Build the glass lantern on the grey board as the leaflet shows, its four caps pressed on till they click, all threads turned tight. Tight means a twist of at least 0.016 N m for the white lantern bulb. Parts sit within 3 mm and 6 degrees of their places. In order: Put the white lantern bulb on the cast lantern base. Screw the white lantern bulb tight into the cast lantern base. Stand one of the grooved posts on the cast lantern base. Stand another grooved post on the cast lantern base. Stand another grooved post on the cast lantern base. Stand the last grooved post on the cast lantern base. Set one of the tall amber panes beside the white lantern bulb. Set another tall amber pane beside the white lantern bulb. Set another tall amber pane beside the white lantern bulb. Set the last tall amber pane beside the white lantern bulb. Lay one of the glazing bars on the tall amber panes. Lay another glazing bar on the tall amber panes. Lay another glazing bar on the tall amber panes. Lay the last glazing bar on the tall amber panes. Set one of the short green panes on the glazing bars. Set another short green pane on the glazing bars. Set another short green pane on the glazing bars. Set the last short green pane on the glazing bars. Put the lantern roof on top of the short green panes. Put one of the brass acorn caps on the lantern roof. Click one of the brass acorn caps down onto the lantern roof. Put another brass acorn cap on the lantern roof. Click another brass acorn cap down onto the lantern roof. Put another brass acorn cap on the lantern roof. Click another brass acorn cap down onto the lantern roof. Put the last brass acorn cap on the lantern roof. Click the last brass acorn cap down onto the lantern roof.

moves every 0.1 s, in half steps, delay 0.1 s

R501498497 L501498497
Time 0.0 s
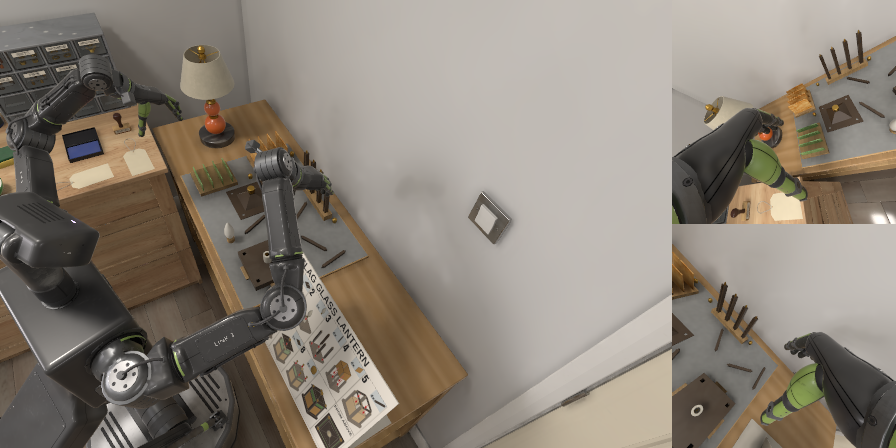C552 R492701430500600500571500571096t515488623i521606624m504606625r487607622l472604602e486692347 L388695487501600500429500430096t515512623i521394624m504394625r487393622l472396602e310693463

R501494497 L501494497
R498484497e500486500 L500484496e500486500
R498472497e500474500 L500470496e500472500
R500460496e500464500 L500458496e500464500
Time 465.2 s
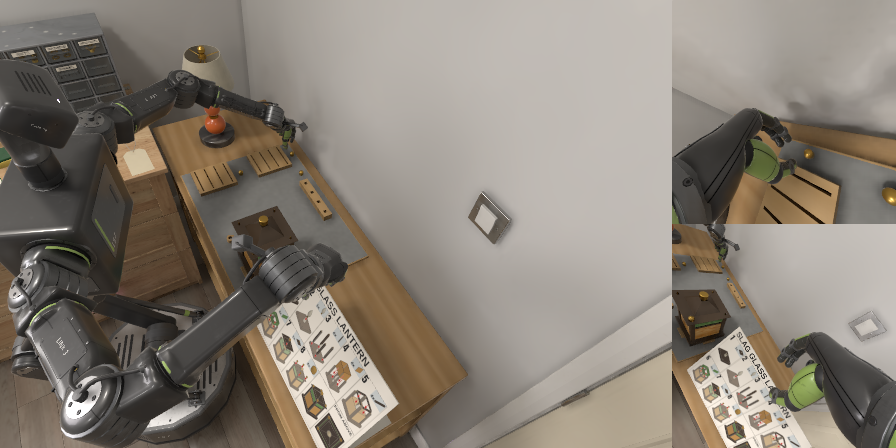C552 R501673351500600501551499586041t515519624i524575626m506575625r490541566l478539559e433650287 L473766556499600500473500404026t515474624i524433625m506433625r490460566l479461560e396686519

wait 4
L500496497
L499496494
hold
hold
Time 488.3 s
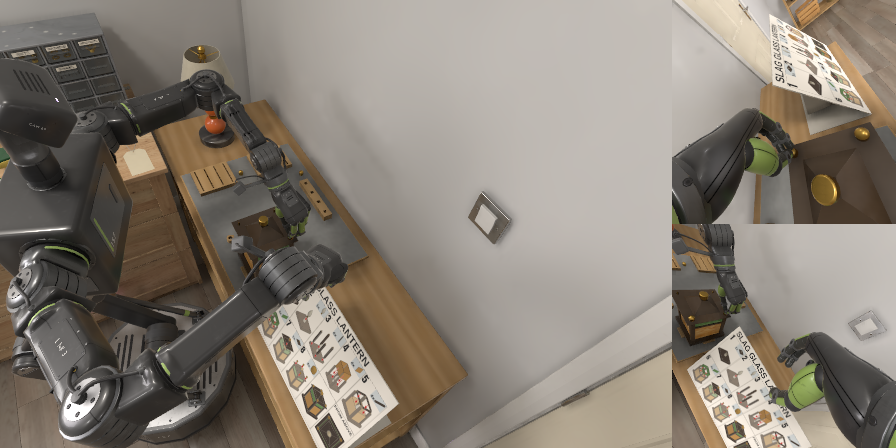C552 R501674351500600501551499586041t515519624i524575626m506575625r490541566l478539559e433650287 L484728421501600500429501571000t516458622i523447625m506448623r490460562l479461556e422672500

Lt500497499i500502499r500500497l500499498
Lt500499500r500499498l500499498
Li500501500
Lt500501500r500499499
Lr500499500
L496506502t499502501i500499500m500498501l500500501
L496512502r500500502l500500502
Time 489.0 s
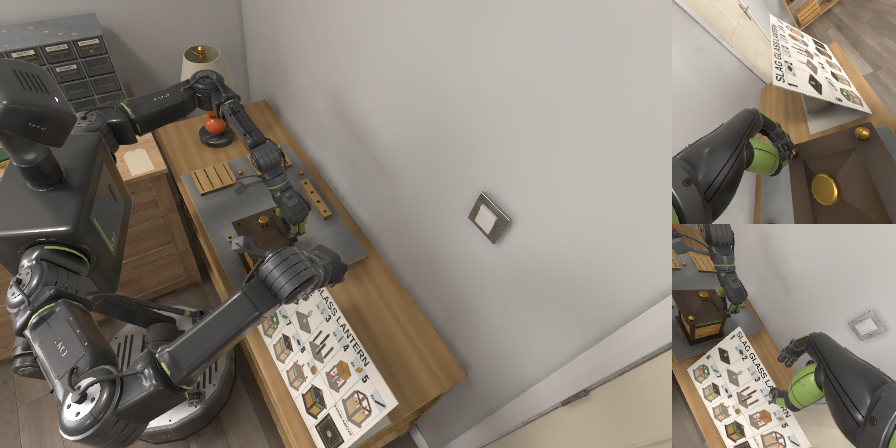C552 R501674351500600501551499586041t515519624i524575626m506575625r490541566l478539559e433650287 L484728421501600499429501571000t516458622i523447625m506448623r490459558l478459553e422673500

L496516502
L496520502i500501500m500499501
L496522502
L495520503i500501500m500499502r500500501l501501501
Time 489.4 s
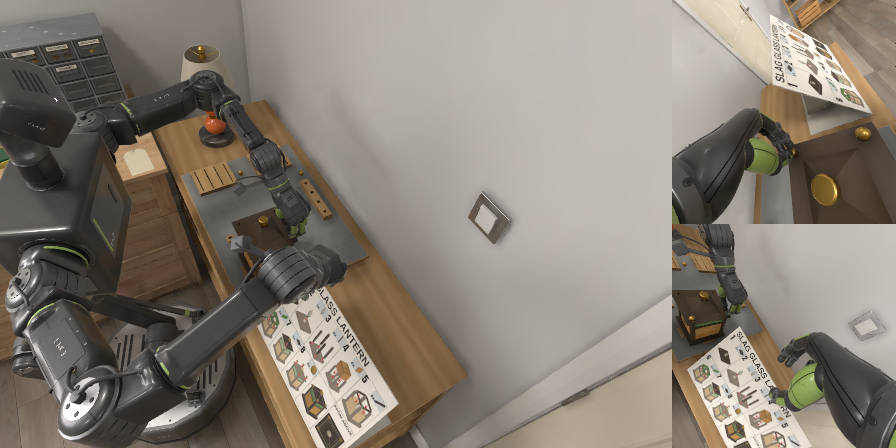C552 R500673351500600501551499586041t515519624i524575626m506575625r490541566l478539559e433650287 L484728421502600499429502571000t515459623i523446625m506448623r490459560l478459555e422673500

L495524503t500502500
Li500499500m500498502
Lt500502501r500500501l500500501
Lt500499500i501500500m500498502
L493524505t500496499i500502499m500499501r499500500l500500499
Lr499500498l500499498
Li499502500r500500497
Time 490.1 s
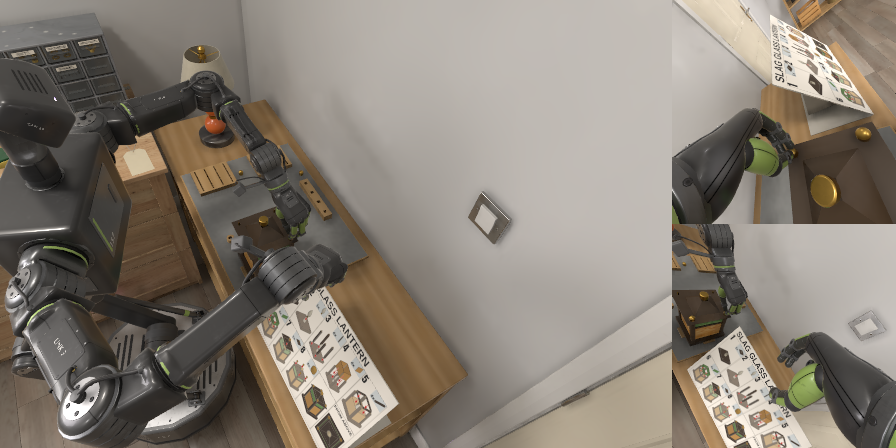C552 R501674351500600501551499586041t515519624i524575626m506575625r490541566l478539559e433650287 L484729421502600499429502571000t516459623i524447625m506448623r490459562l479460556e422673500

L499498502500500500500t500498500i499502500r500500498
L496494502500500503500t500499500i500501500r500500501l500501501
L496490505t500501500i500499500m500499500
L493472518502496501500t500504500i501496500m500497500
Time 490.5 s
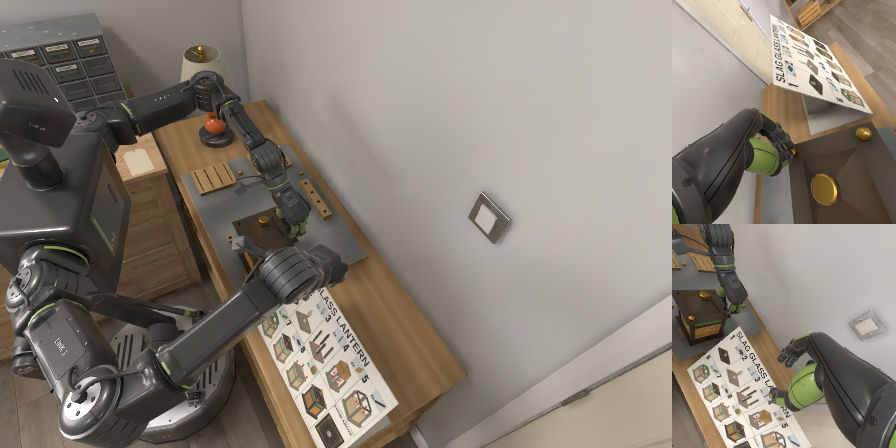C552 R501674351500600501551499586041t515519624i524575626m506575625r490541566l478539559e433650287 L484728421502600499429502571000t516458623i523447625m506448623r490459559l478459554e422673500

L496454537500488500500t500506500i500493500m500493500r500500501
L497458572500476500500t500511501i500489500m500488501r500500502l501500502
L498472598500468500500t500510501i500490500m500489501r500501503l501501502
L500486612500462500500t500508501m500492501r500501503l501501503e443488549
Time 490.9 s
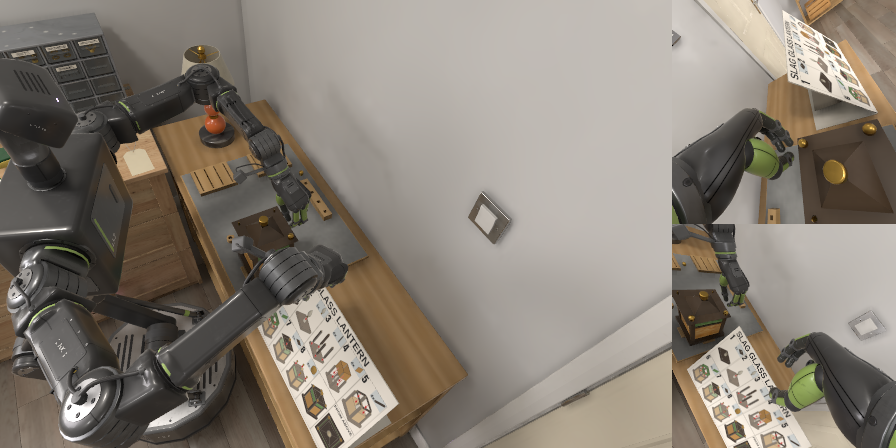C552 R501674351500600501551499586041t515519624i524575626m506575625r490541566l478539559e433650287 L484722426500600499425501566005t516463623i524442625m506443623r490459561l478460555e417670505

L498494614500462500500t499505501r500500502l500500502
L498498614500462500500m501499501r500500502
L498504611502462501500l500500501
L498508611502462501500
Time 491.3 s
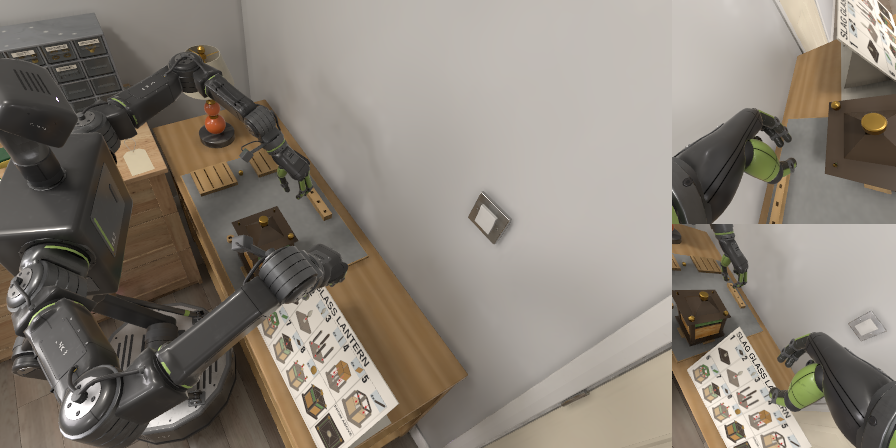C552 R501674351500600501551499586041t515519624i524575626m506575625r490541566l478539559e433650287 L484719454500600499408501539025t515473624i524433625m506433625r490460565l478461559e404669515

L498512614500462500500e456504523
L498518611500462500500m500499500e458500520
L498522608502464501500
L498526608502464501500
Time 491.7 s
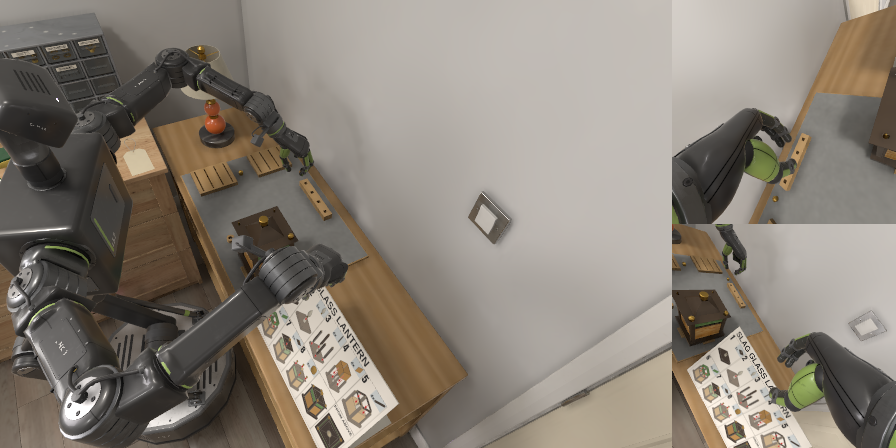C552 R501674351500600501551499586041t515519624i524575626m506575625r490541566l478539559e433650287 L484723479500600499401500510025t515473624i524433625m507433625r490460566l478461559e394670521

L499532607503464500500
L499538604501464498500
L500544600500466500500
L499552594502468501500
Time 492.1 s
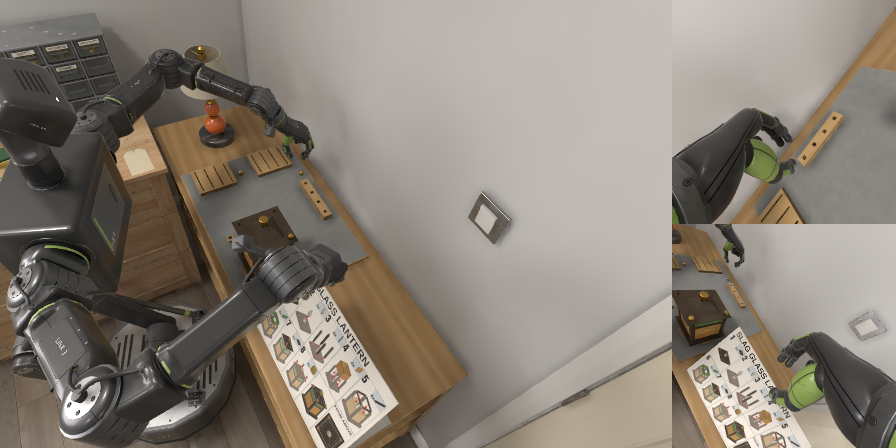C552 R501674351500600501551499586041t515519624i524575626m506575625r490541566l478539559e433650287 L485730503500600499402500482026t515473624i524433625m507432625r490460566l478461559e388673524

L498562588503470500500e504516498
L497574580501472498500e511518496
L497584567501476498500
L498590550503484500500
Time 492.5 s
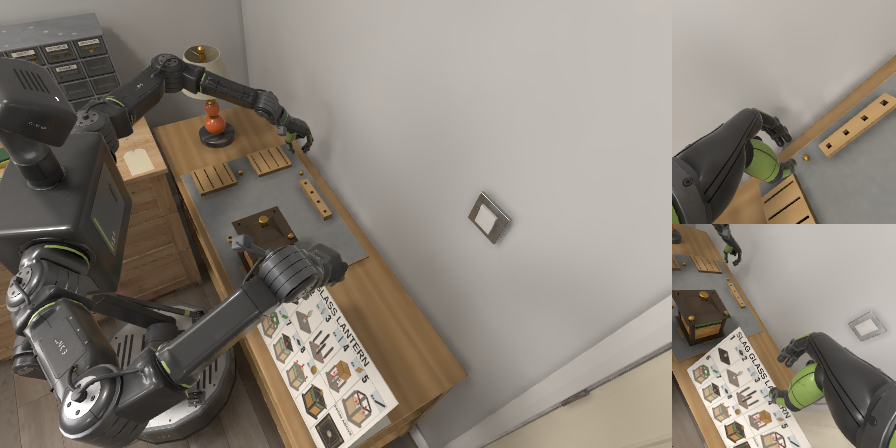C552 R501674351500600501551499586041t515519624i524575626m506575625r490541566l478539559e433650287 L485744523499600499408499460026t515473624i524433625m507432625r490460566l478461559e388677523

L498590532503490500500
L497570516501494498500
L497544503
L498518499
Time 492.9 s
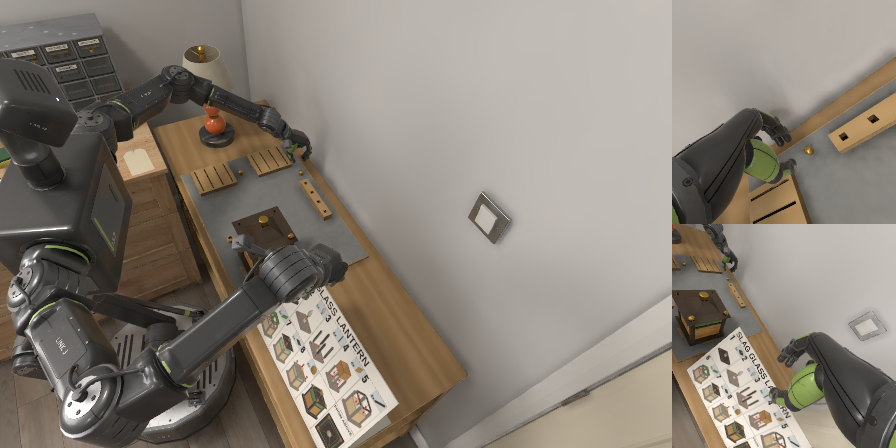C552 R501674351500600501551499586041t515519624i524575626m506575625r490541566l478539559e433650287 L485762531499600500412499452026t515473624i524433625m507432625r490460566l478461559e392685521

hold
hold
hold
L498498499
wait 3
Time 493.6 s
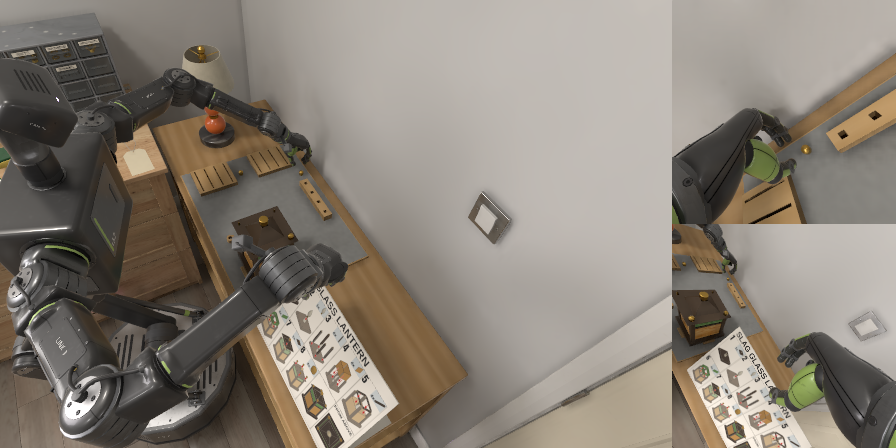C552 R501673351500600501551499586041t515519624i524575626m506575625r490541566l478539559e433650287 L485766532500600500413500451026t515473624i524433625m507432625r490460566l478461559e393686521

hold
L498496496
hold
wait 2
L503504493500498500500
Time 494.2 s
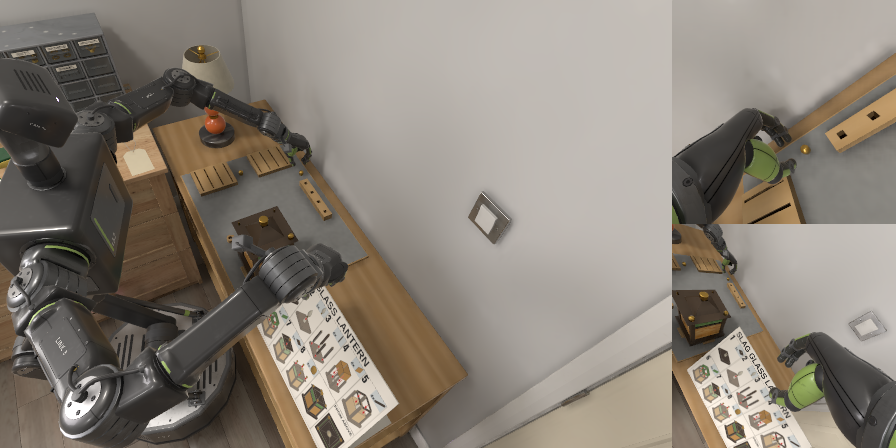C552 R501674351500600501551499586041t515519624i524575626m506575625r490541566l478539559e433650287 L485766531500600500413500452026t515473624i524433625m507432625r490460566l478461559e393686521

L508512483
L509518482
L508524483500500497500
L504524488
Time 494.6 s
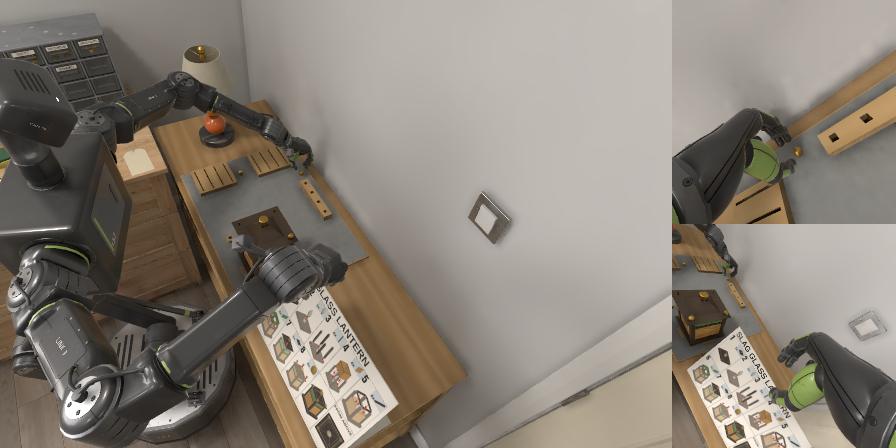C552 R501674351500600501551499586041t515519624i524575626m506575625r490541566l478539559e433650287 L486769529499600500413499451026t515473624i524433625m507432625r490460566l478461559e395688519

L499524494e515508491
L500520497
L498514499
L497508500
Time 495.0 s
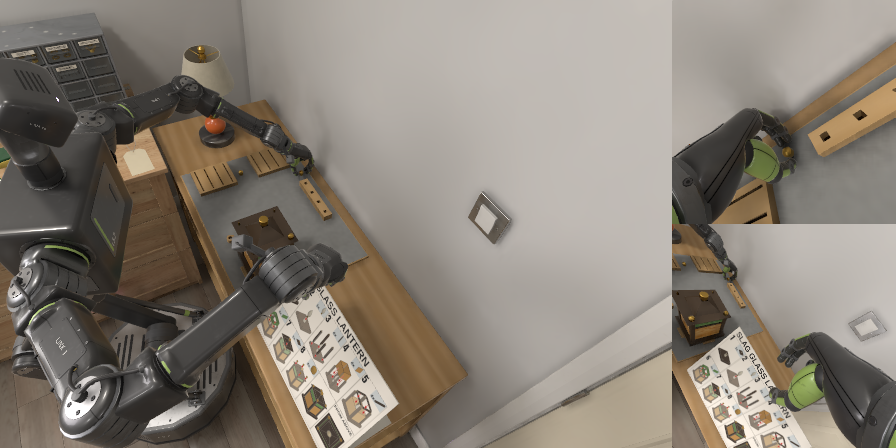C552 R501673351500600501551499586041t515519624i524575626m506575625r490541566l478539559e433650287 L487775527501600499413500451026t515473624i524433625m507432625r490460566l478461559e398690518

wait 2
L498500499t501500500
Lt501495500i500504500m500505500
L498498499
Lm500505500
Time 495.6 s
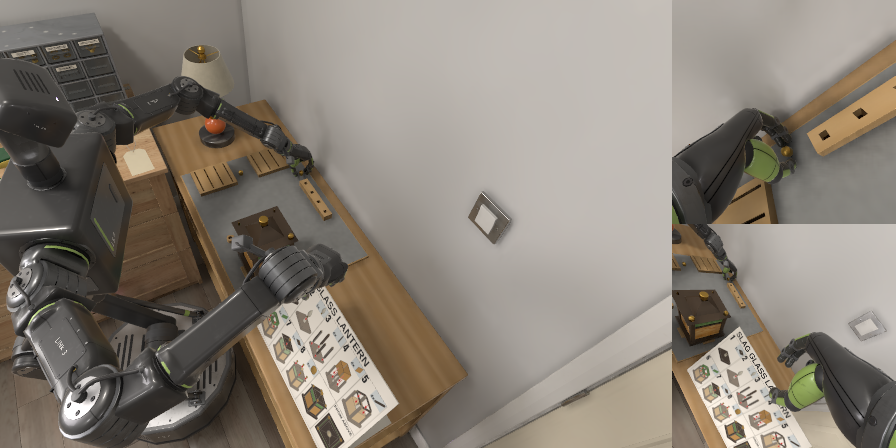C552 R501673351500600501551499586041t515519624i524575626m506575625r490541566l478539559e433650287 L487776527501600499413500451025t515474624i524434625m507433625r490460566l478461559e398690517

Lt500495500i500504501m500505500
Lt500496500m500505500
Lt500495500i500505500m500505500
L497498500t500493500i500507500m500506500
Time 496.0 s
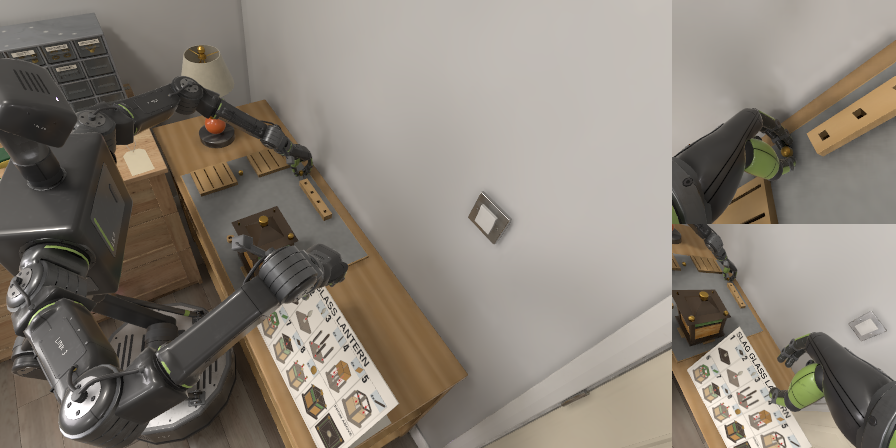C552 R501674351500600501551499586041t515519624i524575626m506575625r490541566l478539559e433650287 L487776527501600499413500451016t515470625i524439626m507440626r490460566l478461559e398690517

Lt500498499i500507499m500501499
Li500506500
Lt500492498i499502499m499504498
Lt501486497i499503498m499507498r500500498l501499499
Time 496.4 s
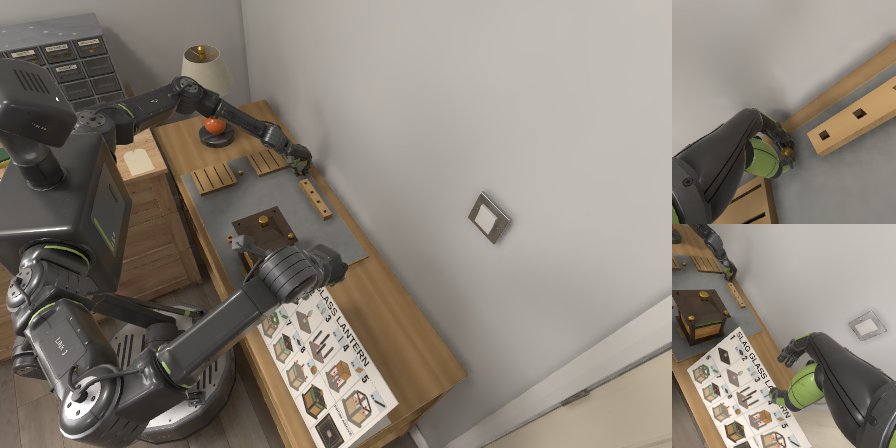C552 R501674351500600501551499586041t515519624i524575626m506575625r490541566l478539559e433650287 L487776527501600499413500451011t515469625i524445626m507441625r490460566l478461559e398690517

Lt502484496i499504498m499508498r500500497l501500497
Li499505498
Lt501487496r500500497l501500497
Lr500500497
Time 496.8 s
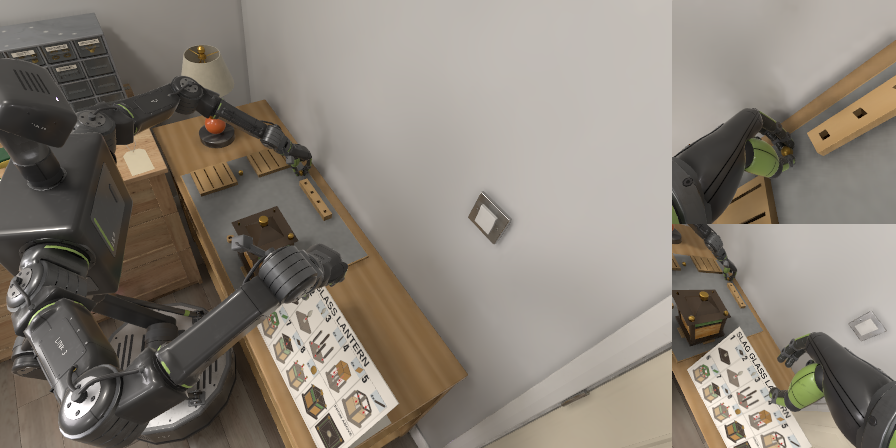C552 R501673351500600501551499586041t515519624i524575626m506575625r490541566l478539559e433650287 L487776527501600499413500451008t515467625i524444626m506442626r490460563l479461557e398690517

Ll501501498
hold
hold
Lm500507497
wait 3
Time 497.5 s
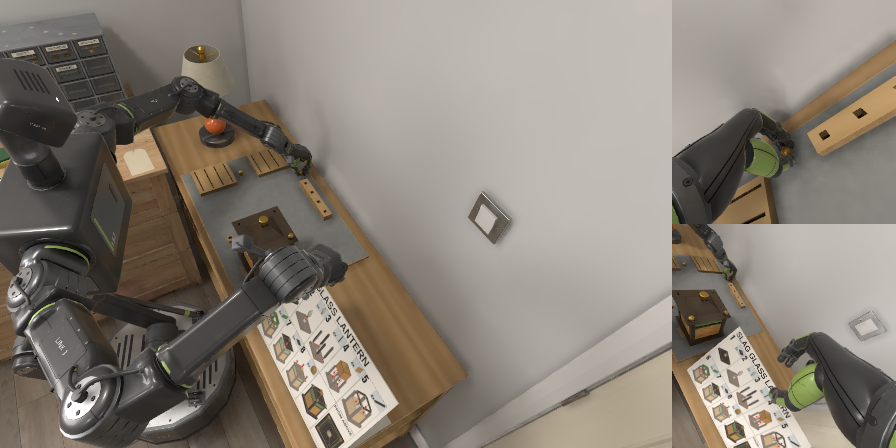C552 R501674351500600501551499586041t515519624i524575626m506575625r490541566l478539559e433650287 L487776527501600499413500451008t515467625i524445626m506442626r490460560l480462554e398690517

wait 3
L498482499
L498460496
L495428491500504500500
L491404480500510500500
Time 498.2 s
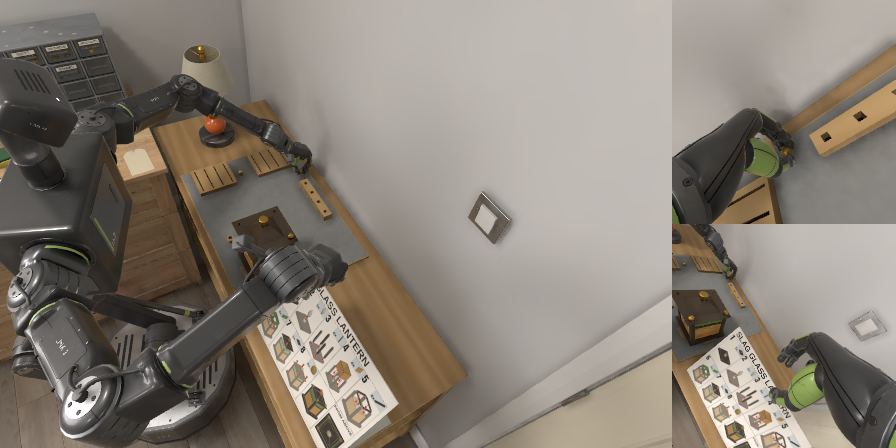C552 R501674351500600501551499586041t515519624i524575626m506575625r490541566l478539559e433650287 L487772527501600500413500451008t515467625i524445626m506442626r490460560l480462554e397689518

L486394466500518500500
L479396453499526502500e465456518
L473406438499534502500e461458517
L468416425500540500500
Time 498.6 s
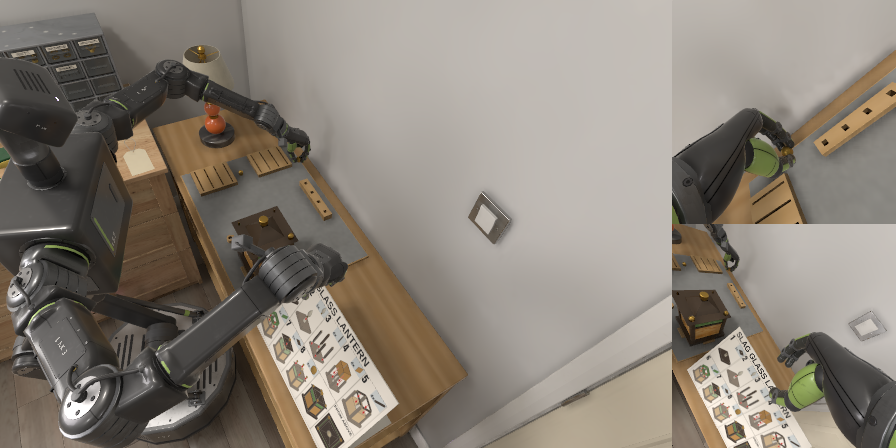C552 R501673351500600501551499586041t515519624i524575626m506575625r490541566l478539559e433649287 L485753522501600500408501460008t516467625i524445626m506442626r490460560l480462554e388679523

L462428416499546502500
L463432409499550502500
L459444403499552502500
L458452399499554502500
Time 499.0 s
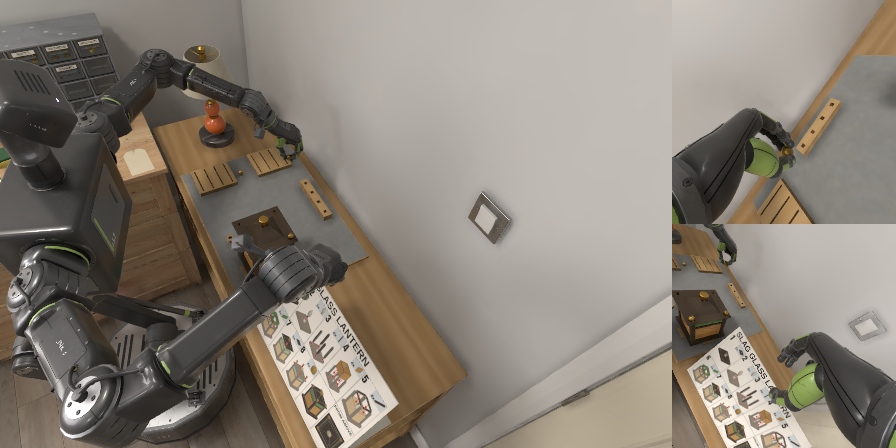C552 R501673351500600501551499586041t515519624i524575626m506575625r490541566l478539559e433650287 L477734503501600500400501495008t516467625i524445626m506442626r490460560l480462554e380674526

L456458398499556502500
L456466395499556502500
L455472393499558502500e512488497
L455478393499558502500
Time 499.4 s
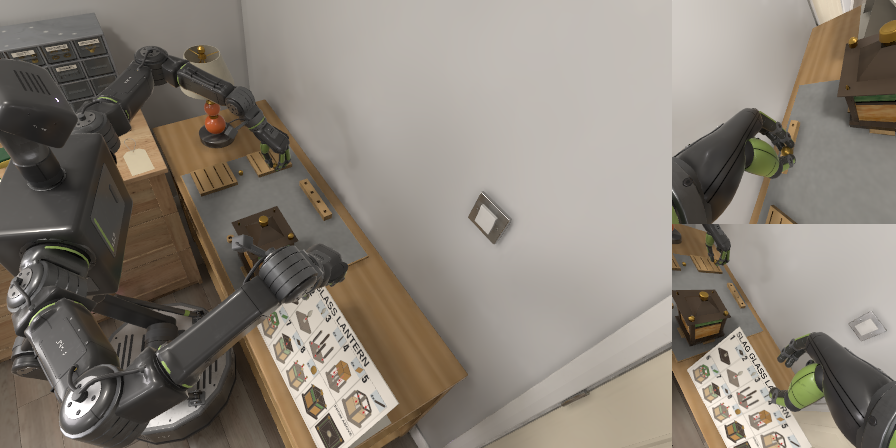C552 R501674351500600501551499586041t515519624i524575626m506575625r490541566l478539559e433650287 L467725481500600500407500536008t516467625i524445626m506442626r490460560l480462554e378673526

L454482391499560502500
L454490391499560502500
L454494391497558500500
L454502391497558500500e557494479
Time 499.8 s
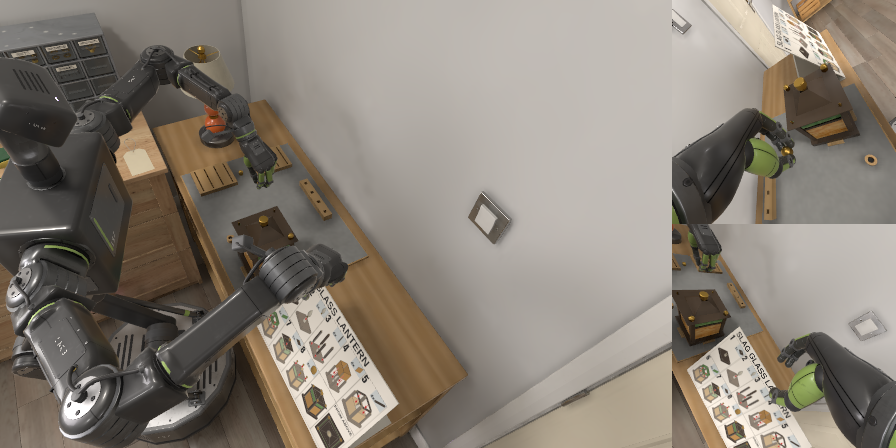C552 R501674351500600501551499586041t515519624i524575626m506575625r490541566l478539559e433650287 L457721457500600500432500573008t516467625i524445626m506442626r490460560l480462554e384671525

L456510398499554502500e563496476
L459518408499550502500
L472526439500534500500
L485526470498516499500
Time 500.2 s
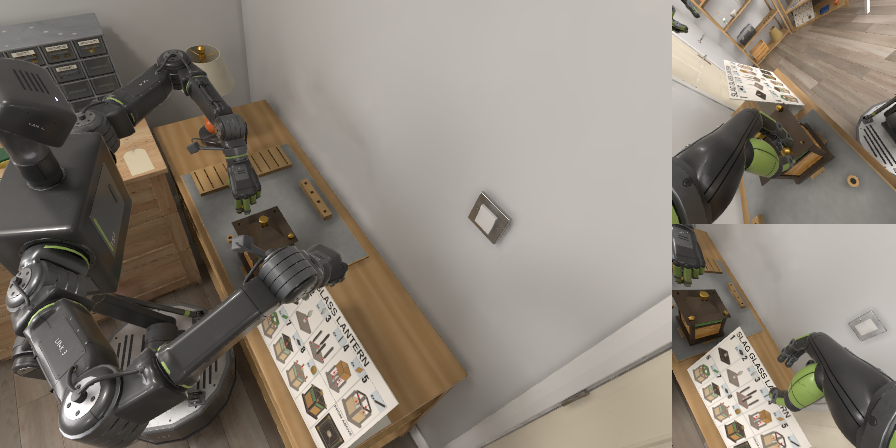C552 R501674351500600501551499586041t515519624i524575626m506575625r490541566l478539559e433650287 L448724435499600500467500594008t516467625i524445626m506442626r490460560l480462554e398671519

L493516489497506500500
L496504499
hold
hold
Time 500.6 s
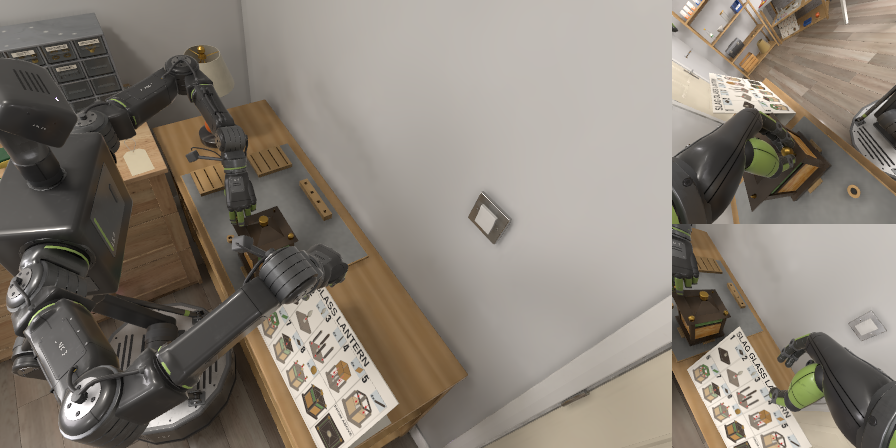C552 R501674351500600501551499586041t515519624i524575626m506575625r490541566l478539559e433650287 L446728431499600499475500597008t516467625i524445626m506442626r490460560l480462554e401673518

hold
hold
hold
L499498502
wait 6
L497500500
L497504500
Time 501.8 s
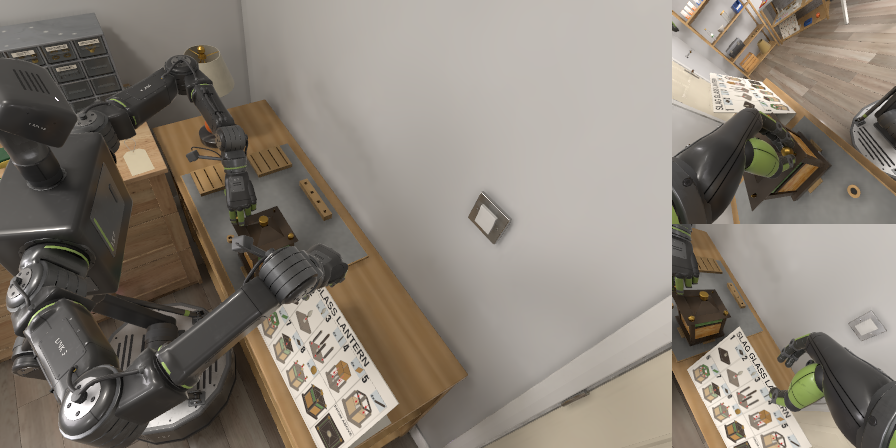C552 R501674351500600501551499586041t515519624i524575626m506575625r490541566l478539559e433650287 L446728431499600499474501597008t516467625i524445626m506442626r490460560l480462554e401673518

L498506499
L498506496
L498504496
L498502499
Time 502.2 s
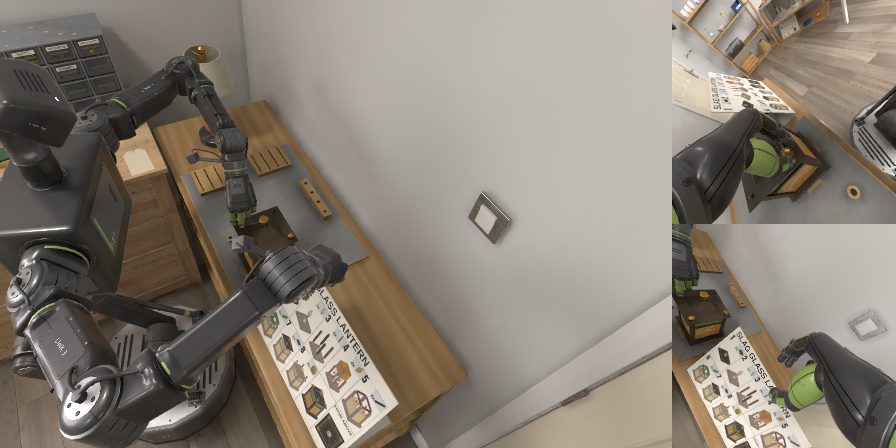C552 R501674351500600501551499586041t515519624i524575626m506575625r490541566l478539559e433650287 L446729430499600499474501597008t516467625i524445626m506442626r490460560l480462554e401674517

L499502502
L497502500
L497504500
L497506500
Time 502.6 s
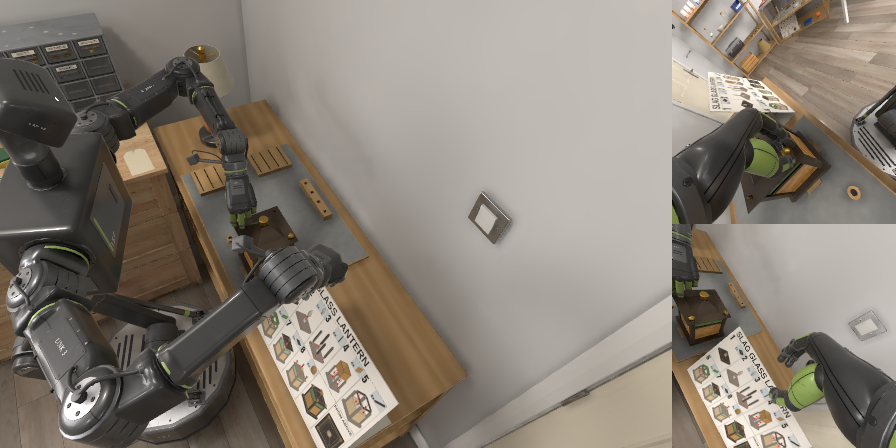C552 R501674351500600501551499586041t515519624i524575626m506575625r490541566l478539559e433650287 L446730430499600499474501597008t516467625i524445626m506442626r490460560l480462554e401674517

L497508500
L497508500
L497498500
hold
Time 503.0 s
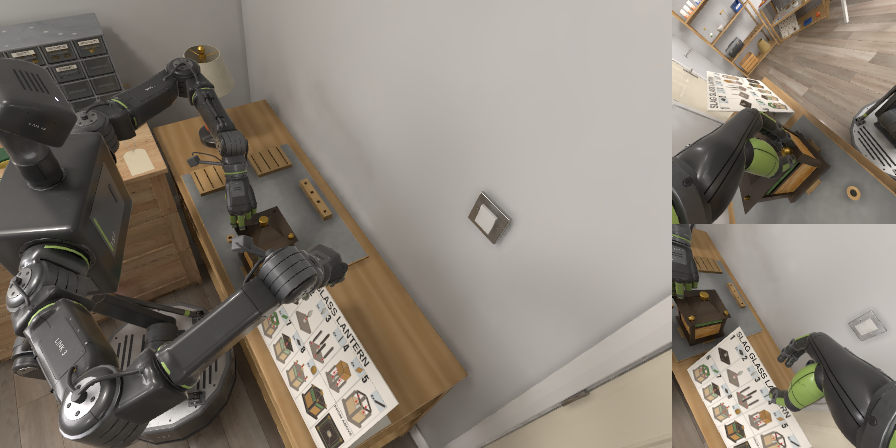C552 R501674351500600501551499586041t515519624i524575626m506575625r490541566l478539559e433650287 L446731430499600499474501597008t515467625i524445625m506442626r490460560l480462554e401675517

hold
hold
hold
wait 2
Lt500494499i499502500m500503499
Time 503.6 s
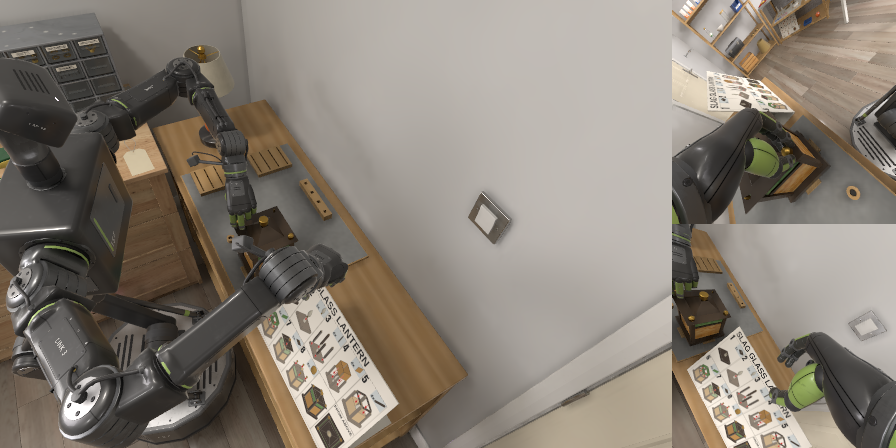C552 R501674351500600501551499586041t515519624i524575626m506575625r490541566l478539559e433650287 L446731430499600499474501597008t515467625i524445625m506442626r490460560l480462554e401675517

Lt500501500i500499500m500499500
Lt500502500i500498500m500498500
Lt500504500i500496500m500496500
Lt500505499i500492499m500493499r500500502l500500501
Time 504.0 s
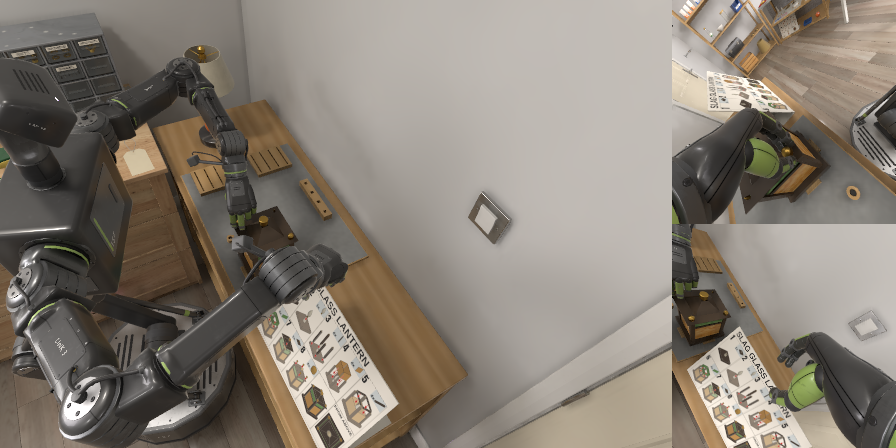C552 R501674351500600501551499586041t515519624i524575626m506575625r490541566l478539559e433650287 L446731430499600499474501597012t515469625i524443626m506441626r490460560l480462554e401675517

Lt500503499m500495499r500500503l500500502
Lt500500499i500496500m500498500r500499503l500499504
Lt500498500r500499503
Lm500501500r500500502l500499503
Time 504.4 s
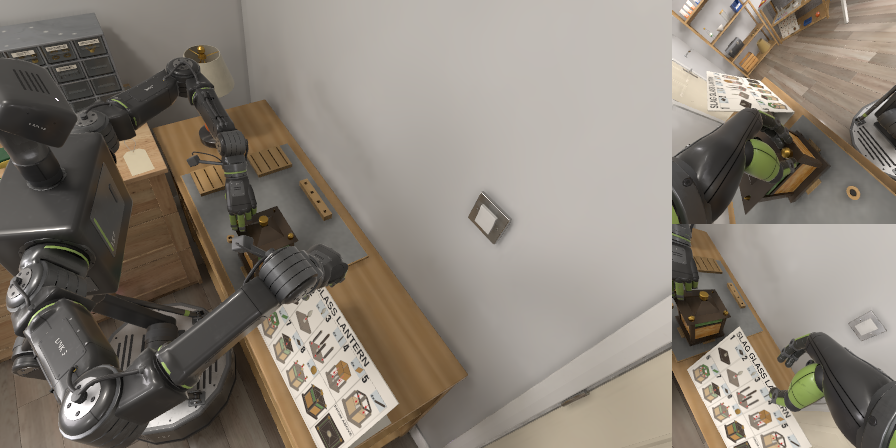C552 R501674351500600501551499586041t515519624i524575626m506575625r490541566l478539559e433650287 L446731430499600499474501597021t515472624i524436625m506435626r490460563l479462557e401675517

Lr500500502
hold
hold
L499490502
L500484503
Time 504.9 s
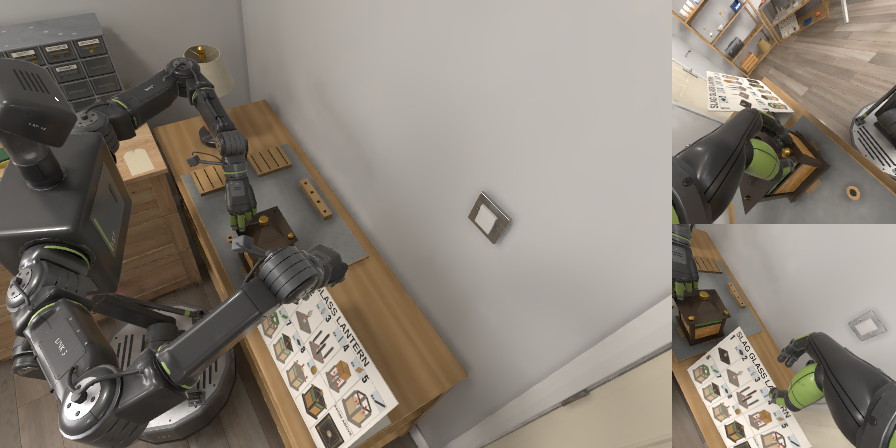C552 R501674351500600501551499586041t515519624i524575626m506575625r490541566l478539559e433650287 L446731430499600499474501597020t515471624i524436626m506436625r490460566l479461559e401675517

L500482503
L500482503
hold
hold
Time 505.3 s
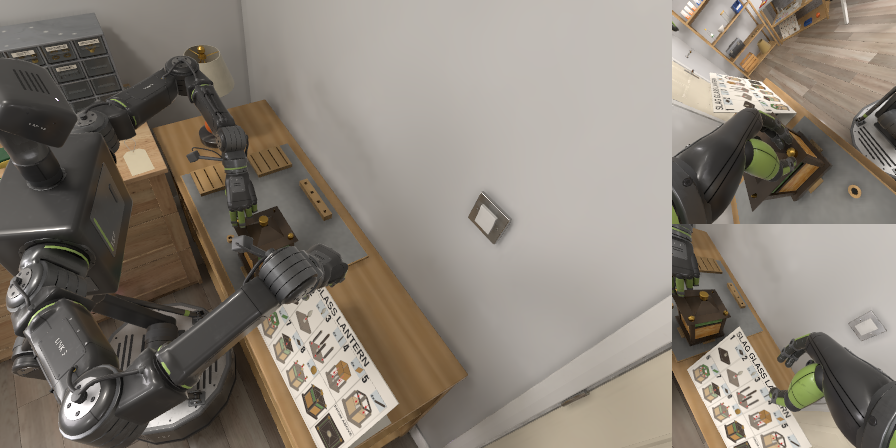C552 R501674351500600501551499586041t515519624i524575626m506575625r490541566l478539559e433650287 L446727431499600499474501597019t515471624i524436626m506436625r490460566l479461559e401674518

hold
L497498500t500495500i500506500m500505500
hold
Lt500495500i499506500m500505500
Lt500495500i499504500m500504500
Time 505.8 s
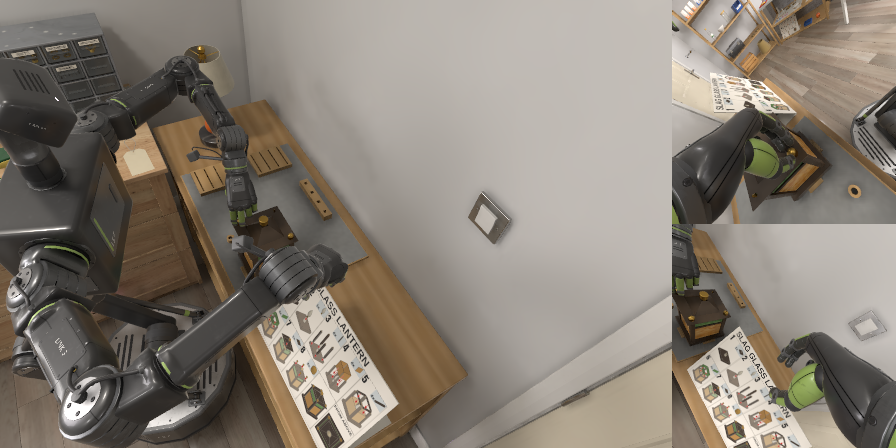C552 R501674351500600501551499586041t515519624i524575626m506575625r490541566l478539559e433650287 L446727431499600499474501597012t515467624i524440626m506440626r490460566l479461559e401674518

Lt500494498i499504498m500504498
L499500502t500498500i500501500m500502500
hold
L497502500
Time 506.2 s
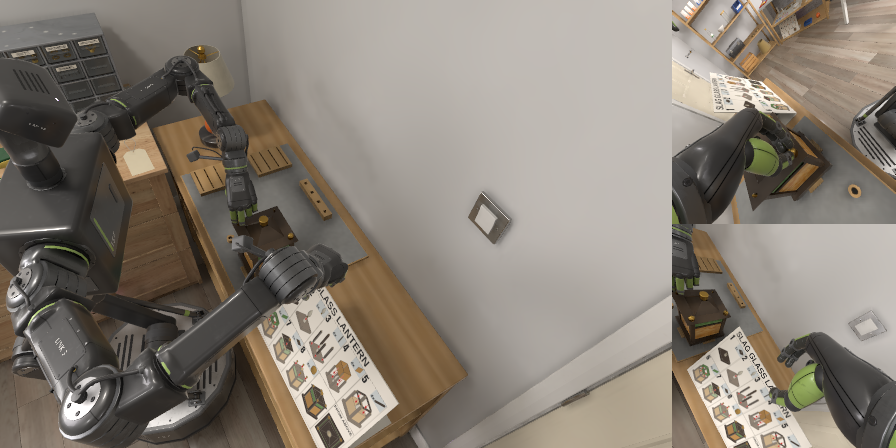C552 R501674351500600501551499586041t515519624i524575626m506575625r490541566l478539559e433650287 L446728431499600499474501597003t515462624i523444625m506444625r490460566l479461559e401674518

L497502500
hold
L497502500t499500500
hold
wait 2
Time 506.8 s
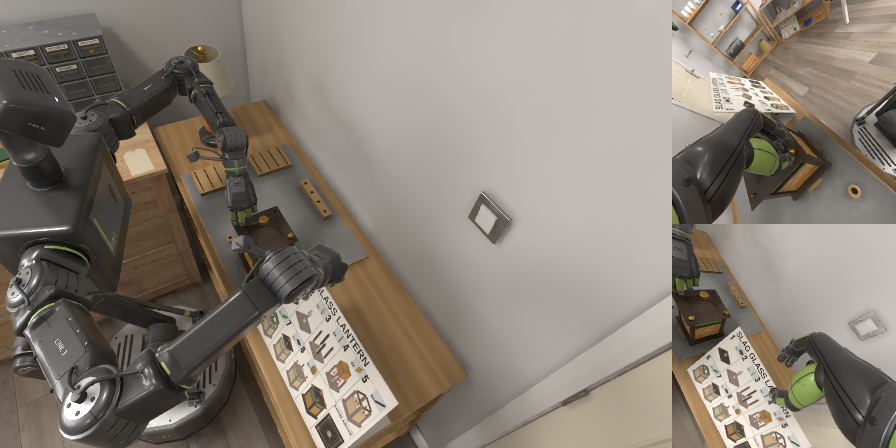C552 R501674351500600501551499586041t515519624i524575626m506575625r490541566l478539559e433650287 L446728431499600499474501597004t515463624i524444626m506444626r490460566l479461559e401674518

L497504500i500500499
L497510500
L497512500
L497512500
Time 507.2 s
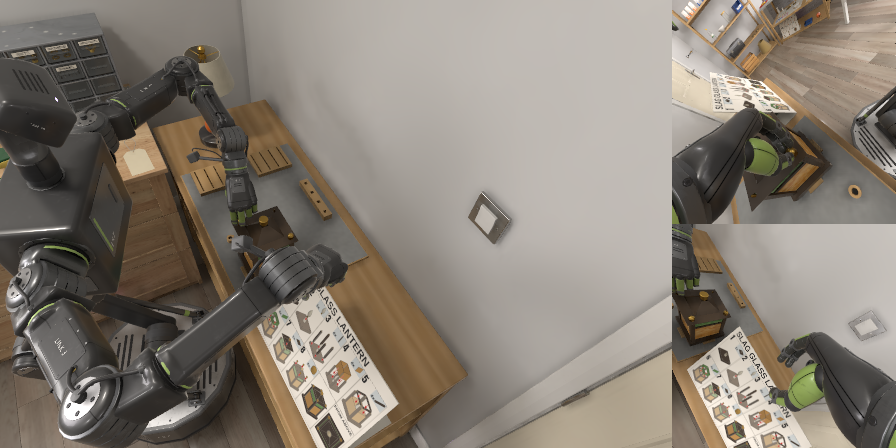C552 R501673351500600501551499586041t515519624i524575626m506575625r490541566l478539559e433650287 L447728431500600499474501597004t515463624i524444625m506444625r490460566l479461559e401674518

L497514500m501500500
L496514502502500501500t501500500
L496514502
L496516502t501499500
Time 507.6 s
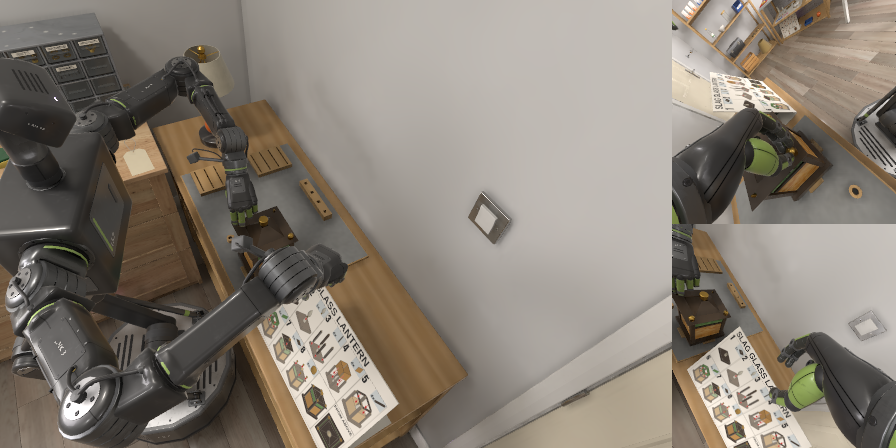C552 R501674351500600501551499586041t515519624i524575626m506575625r490541566l478539559e433650287 L447729431500600499474501597005t515463624i524443625m507444625r490460566l479461559e401674517

Lt500497499m500501500
Lt501492498i499502499m499503499r500500498l500500498
Lr500500497
Lt501493498l500500497
Lr500500497
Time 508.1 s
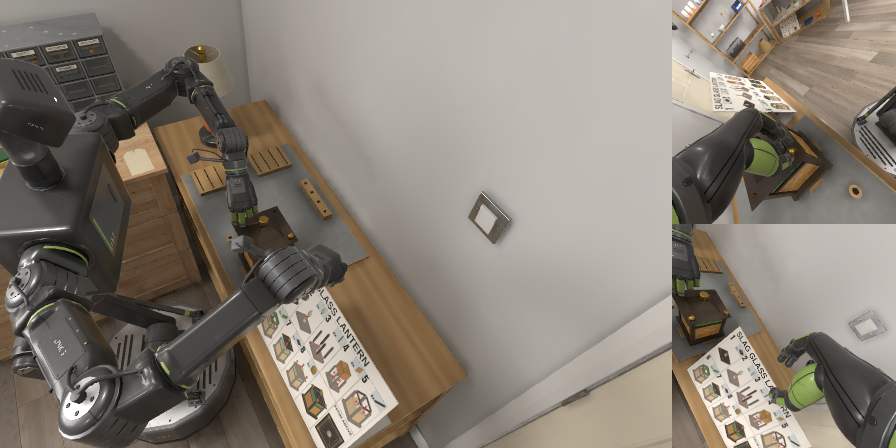C552 R501674351500600501551499586041t515519624i524575626m506575625r490541566l478539559e433650287 L447729431500600499474501597004t514463624i523444625m506444625r491460564l479461558e401674517

L499500502500500500500t501497499i500501500m500502499r500500499l500500499
L496504502t500501500i500501500m501500500r500500501l500500501
L494506501500500503500t500503500i500498500m500498500
L493500502t499505500i500495500m500495500
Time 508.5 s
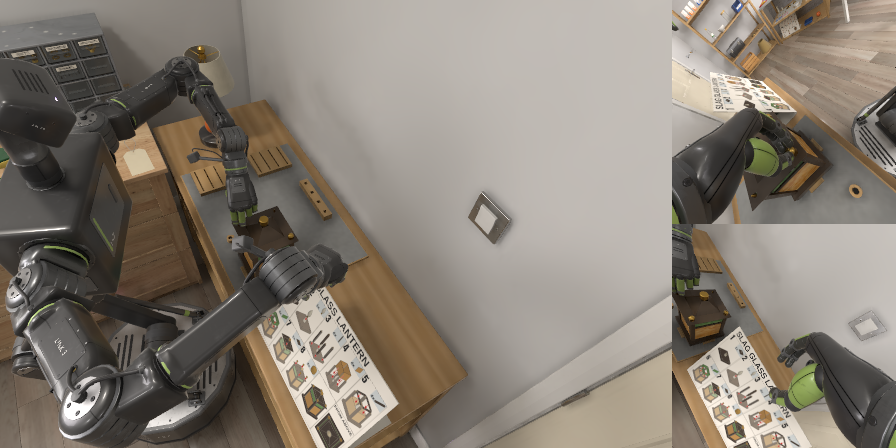C552 R501674351500600501551499586041t515519624i524575626m506575625r490541566l478539559e433650287 L447728431500600499474501597004t515462624i523443625m506443625r491460562l479461556e401674518

L496496502t499505500i500494500m500494500r500500501
L496492502
L497488500t500503500i500499500r500500501l500500501
L497486500i500499501m500498501r500500502
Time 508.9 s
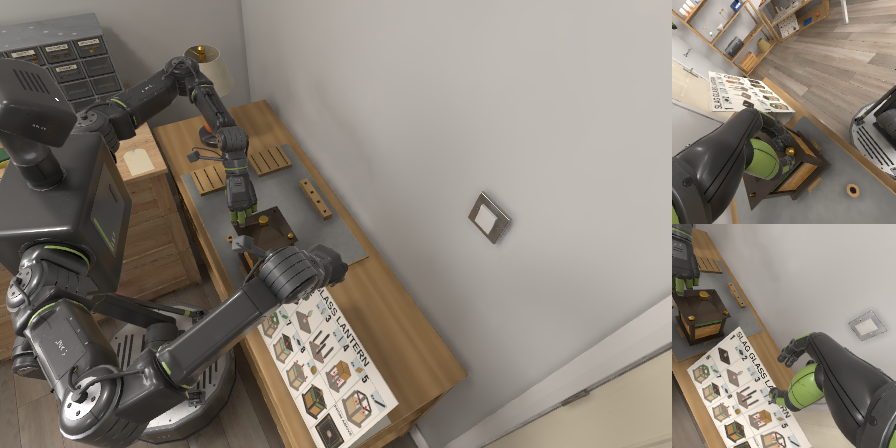C552 R501674351500600501551499586041t515519624i524575626m506575625r490541566l478539559e433650287 L446728431499600500474500597014t514467624i523439625m506439624r491460564l478461558e401674518

L497488500t501502501l500500502
hold
Li500499500
hold
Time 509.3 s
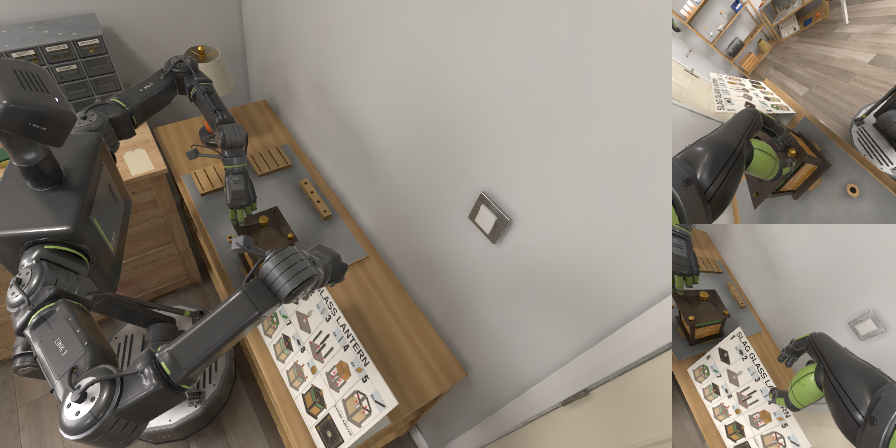C552 R501674351500600501551499586041t515519624i524575626m506575625r490541566l478539559e433650287 L446726431499600500474500597018t514470624i523437626m506436625r491460565l478461559e401674518

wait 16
L497500500
L500504500
L500506500498502499500
L498504499
hold
